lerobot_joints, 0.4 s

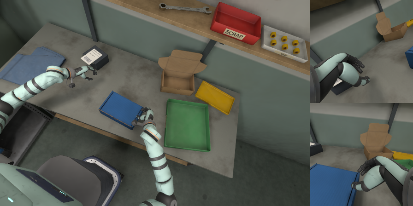R joints 44 44 -28 112 66 -76 95, 546 -105 982, 8 63 -77, 99 -12 0, 30, tips 13 16 105, 18 58 105, 4 58 105. L joints 32 50 -16 99 64 -55 44, 599 266 944, 30 -34 -89, -94 6 -34, 25, tips 13 -22 104, 18 -64 106, 4 -56 106. Torso joints 249. Base. Camera 277 -215 1757, 42 9 -90, 49 -86 15
{"right_j1.pos": 43.8, "right_j2.pos": 44.5, "right_j3.pos": -28.3, "right_j4.pos": 111.8, "right_j5.pos": 66.3, "right_j6.pos": -75.6, "right_j7.pos": 94.7, "right_grip.pos": 37, "right_thumb_x.pos": 12.8, "right_thumb_y.pos": 15.8, "right_thumb_z.pos": 104.7, "right_index_x.pos": 17.9, "right_index_y.pos": 58.2, "right_index_z.pos": 105.4, "right_middle_x.pos": 3.6, "right_middle_y.pos": 58.5, "right_middle_z.pos": 105.3, "left_j1.pos": 32.0, "left_j2.pos": 50.5, "left_j3.pos": -15.7, "left_j4.pos": 99.4, "left_j5.pos": 63.5, "left_j6.pos": -55.3, "left_j7.pos": 43.9, "left_grip.pos": 30, "left_thumb_x.pos": 12.8, "left_thumb_y.pos": -22.5, "left_thumb_z.pos": 104.4, "left_index_x.pos": 17.8, "left_index_y.pos": -63.8, "left_index_z.pos": 105.5, "left_middle_x.pos": 3.6, "left_middle_y.pos": -55.5, "left_middle_z.pos": 105.6, "t1.pos": 249.0, "forward.pos": 0.0, "left.pos": 0.0, "turn_left.pos": 0.0}

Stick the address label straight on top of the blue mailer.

{"right_j1.pos": 43.5, "right_j2.pos": 44.6, "right_j3.pos": -27.9, "right_j4.pos": 111.2, "right_j5.pos": 66.6, "right_j6.pos": -74.7, "right_j7.pos": 94.0, "right_grip.pos": 31, "right_thumb_x.pos": 12.9, "right_thumb_y.pos": 20.2, "right_thumb_z.pos": 104.7, "right_index_x.pos": 17.9, "right_index_y.pos": 58.7, "right_index_z.pos": 105.2, "right_middle_x.pos": 3.1, "right_middle_y.pos": 58.8, "right_middle_z.pos": 105.0, "left_j1.pos": 25.0, "left_j2.pos": 45.3, "left_j3.pos": -9.3, "left_j4.pos": 103.6, "left_j5.pos": 36.7, "left_j6.pos": -52.3, "left_j7.pos": 50.6, "left_grip.pos": 21, "left_thumb_x.pos": 13.0, "left_thumb_y.pos": -26.4, "left_thumb_z.pos": 104.3, "left_index_x.pos": 17.8, "left_index_y.pos": -55.8, "left_index_z.pos": 104.4, "left_middle_x.pos": 3.7, "left_middle_y.pos": -54.7, "left_middle_z.pos": 105.0, "t1.pos": 249.0, "forward.pos": 0.0, "left.pos": -0.1, "turn_left.pos": 0.0}
